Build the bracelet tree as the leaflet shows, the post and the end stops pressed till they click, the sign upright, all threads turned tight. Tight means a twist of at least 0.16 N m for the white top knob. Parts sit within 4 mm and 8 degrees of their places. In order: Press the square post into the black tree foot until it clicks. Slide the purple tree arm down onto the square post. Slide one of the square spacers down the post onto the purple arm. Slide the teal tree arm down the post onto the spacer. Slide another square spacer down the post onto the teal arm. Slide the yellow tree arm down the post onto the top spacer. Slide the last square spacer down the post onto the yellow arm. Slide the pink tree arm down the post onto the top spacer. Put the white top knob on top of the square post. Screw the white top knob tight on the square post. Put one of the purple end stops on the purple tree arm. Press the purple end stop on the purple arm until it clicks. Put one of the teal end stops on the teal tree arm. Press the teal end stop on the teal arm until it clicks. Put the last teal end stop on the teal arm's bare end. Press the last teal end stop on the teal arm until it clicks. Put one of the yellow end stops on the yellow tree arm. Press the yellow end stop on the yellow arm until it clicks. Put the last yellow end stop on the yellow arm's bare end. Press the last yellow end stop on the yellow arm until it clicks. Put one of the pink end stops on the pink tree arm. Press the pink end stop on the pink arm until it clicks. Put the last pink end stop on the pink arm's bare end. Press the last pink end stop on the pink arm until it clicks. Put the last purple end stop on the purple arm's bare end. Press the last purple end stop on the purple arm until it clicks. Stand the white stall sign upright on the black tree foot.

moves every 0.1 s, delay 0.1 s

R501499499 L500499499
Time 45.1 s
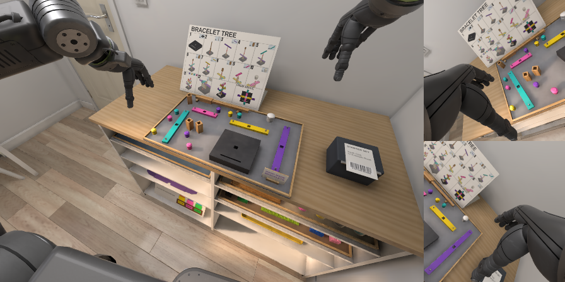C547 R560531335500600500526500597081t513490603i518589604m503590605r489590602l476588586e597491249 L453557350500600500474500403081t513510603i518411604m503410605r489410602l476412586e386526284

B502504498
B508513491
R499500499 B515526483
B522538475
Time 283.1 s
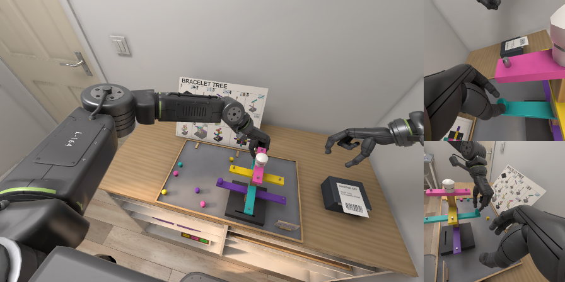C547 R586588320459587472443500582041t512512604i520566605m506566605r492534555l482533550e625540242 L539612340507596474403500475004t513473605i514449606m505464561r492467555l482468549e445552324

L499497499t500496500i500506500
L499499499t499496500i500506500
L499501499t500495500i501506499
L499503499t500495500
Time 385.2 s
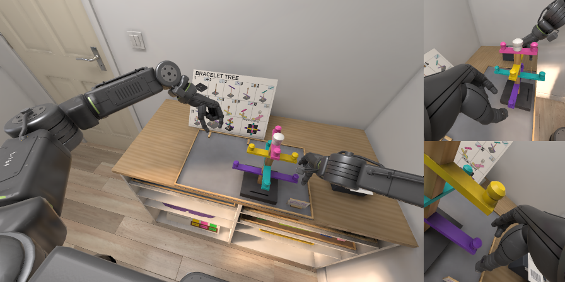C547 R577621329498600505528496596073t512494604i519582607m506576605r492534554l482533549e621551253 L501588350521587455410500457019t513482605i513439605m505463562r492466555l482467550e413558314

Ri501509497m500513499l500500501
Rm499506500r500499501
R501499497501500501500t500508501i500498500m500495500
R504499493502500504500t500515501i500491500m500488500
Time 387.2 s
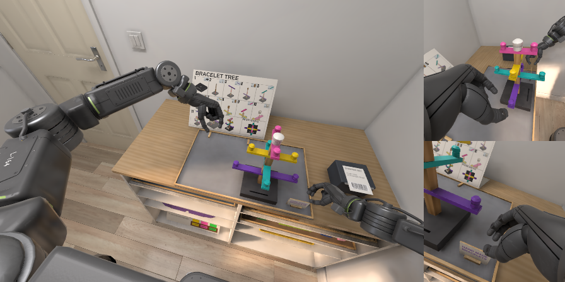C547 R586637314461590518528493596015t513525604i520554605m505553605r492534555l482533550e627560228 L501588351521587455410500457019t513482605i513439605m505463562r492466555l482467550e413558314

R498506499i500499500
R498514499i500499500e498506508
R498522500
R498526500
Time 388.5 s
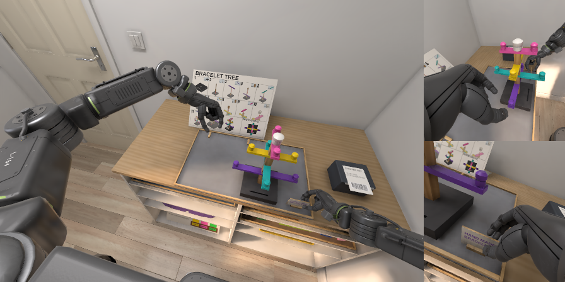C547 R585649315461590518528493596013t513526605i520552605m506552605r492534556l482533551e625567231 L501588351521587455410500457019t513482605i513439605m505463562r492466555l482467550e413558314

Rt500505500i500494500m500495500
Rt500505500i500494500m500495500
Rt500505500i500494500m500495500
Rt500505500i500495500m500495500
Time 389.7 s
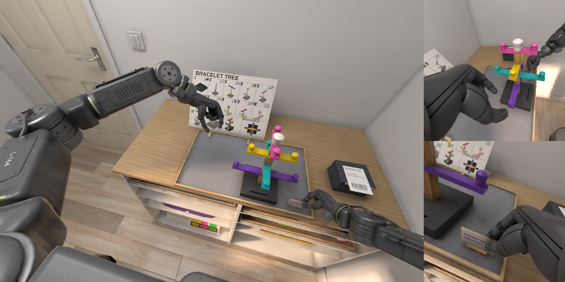C547 R585649315461590518528493596000t512532605i520542605m506543605r492534552l483533547e625567231 L501588351521587455410500457019t513482605i513439605m505463562r492466555l482467550e413558314

R499486499
R494475499i498493497r500500498l500500498
R484469500
R469469501499500500500r500500498l500501498
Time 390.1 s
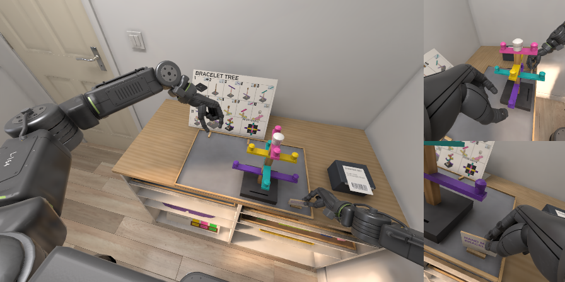C547 R584644315461591518529493596000t512532605i520541605m504543605r492534550l482533545e626565231 L501588351521587455410500457019t513482605i513439605m505463562r492466555l482467550e413558314

R456475501e498496517
R446481503
R443487506r499501499l500501499
R444494512500501500500
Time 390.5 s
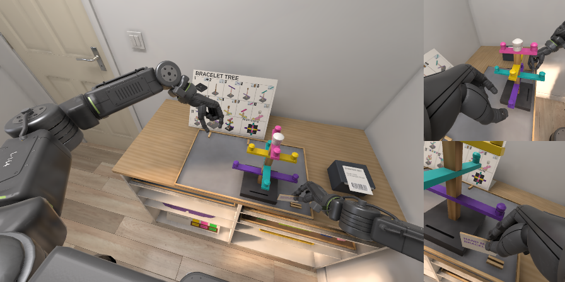C547 R568636316462591517529494596000t511532605i520541605m504543605r492534548l482534543e625564237 L501588351521587455410500457019t513482605i513439605m505463562r492466555l482467550e413558314

R448499517
R454504518501501500500e480519540
R465507517t504521492r500501499e481517533
R480510513e486512522
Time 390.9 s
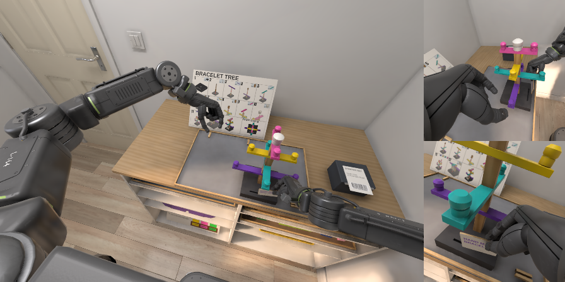C547 R554636321462591517530494595000t511532605i520541605m504544605r491534548l482535543e620569247 L501589350521587455410500457019t513482605i513439605m505463562r492466555l482467550e414558314

R491510508e491509512
R498507504e496504505
Re498502502
hold
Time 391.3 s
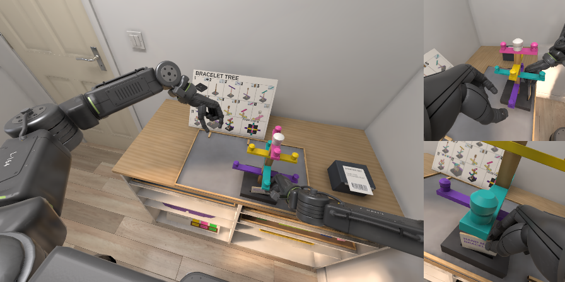C547 R550640324462591518530494595000t511532605i520541605m504544605r491535547l482535543e617573252 L501589350521587455410500457019t513482605i513439605m505463562r492466555l482467550e413558314

R500500499
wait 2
R500499499499502501500
R500499500497504501500
R500499501496506502500
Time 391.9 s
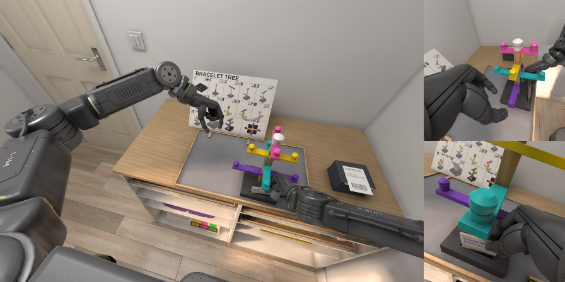C547 R550640324461591518531494595000t511532605i520541605m504544605r491535547l482535543e617573252 L501589350521587455410500457019t513482605i513439605m505463562r492466555l482467550e413558314

R500499502494508502500
R500500501
R499502500497504501500
R499503499
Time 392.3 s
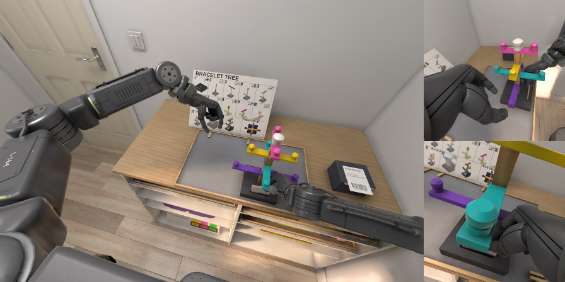C547 R550640325461591516538500593000t511532605i520541605m504544605r491535547l482535543e616573254 L501589350521587455410500457019t513482605i513439605m505463562r492466555l482467550e414558314

R498503499
R497502499
R497502500
R498503500
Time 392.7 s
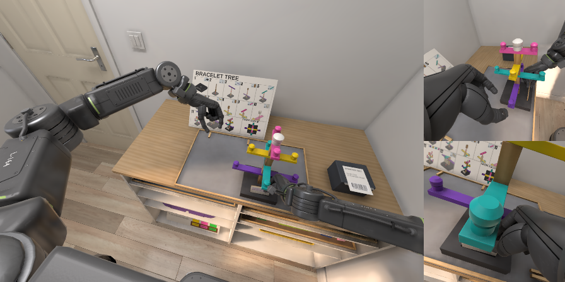C547 R550641325461591515539501592000t511532605i520541605m504544605r491535547l482535543e615574255 L501589350521587455410500457019t513482605i513439605m505463562r492466555l482467550e413558314

R500504500
R501505499501500502500
R503505498501500505500
R504505498502500506500
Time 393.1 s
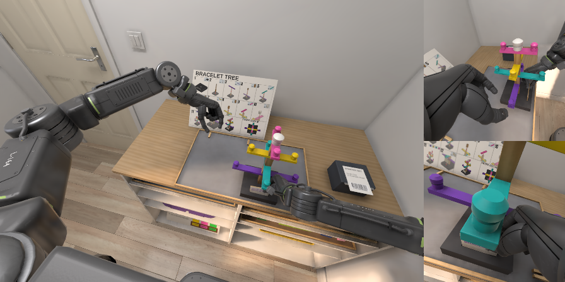C547 R550643325460590516539501592000t511532605i520541605m504544605r491535547l482535543e615575255 L501589350521587455410500457019t513482605i513439605m505463562r492466555l482467550e413558314

R504505497502500507500
R503504498t505521491r500501500
hold
hold
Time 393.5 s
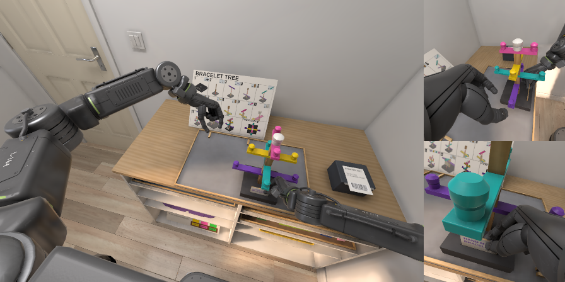C547 R551644325454587517539502592000t512532605i520542605m504544605r492536547l482535543e616576252 L501589350521587455410500457019t513482605i513439605m505463562r492466555l482467550e413558314

hold
Rt504518493i499495498m500494497
Rt502508498i499497499m500497499
Rt500499500i500501500m500501500
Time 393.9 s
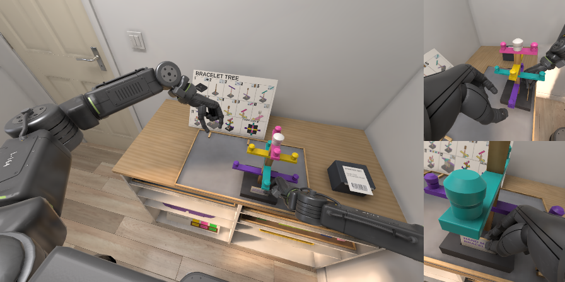C547 R551644325454587517539502592000t512532605i520542605m504544605r492536547l482535543e616576251 L501589350521587455410500457019t513482605i513439605m505463562r492466555l482467550e413558314

Rt500499500
Rt500499500i500502501m500502500
Rt500499500i500504501m500503500
Rt501497499i501507501m500505500
